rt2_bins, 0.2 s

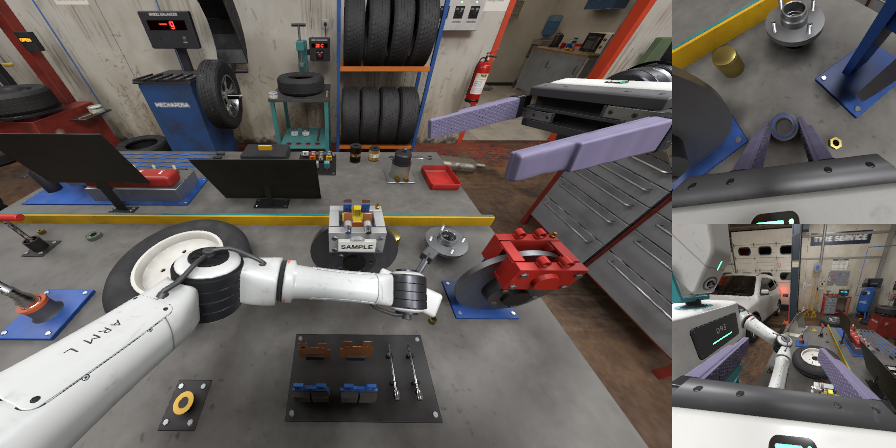R 392 -147 1267, -18 97 -17, 98 16 -13, 128. L 473 -192 818, 48 -29 -83, -52 -86 0, 50. Base. Head 0 43. Camera 153 0 1367, 73 0 -68, 0 -100 0

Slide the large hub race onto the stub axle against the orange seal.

0 128 128 128 128 128 128 0 127 129 132 128 128 128 176 128 128 128 128 128
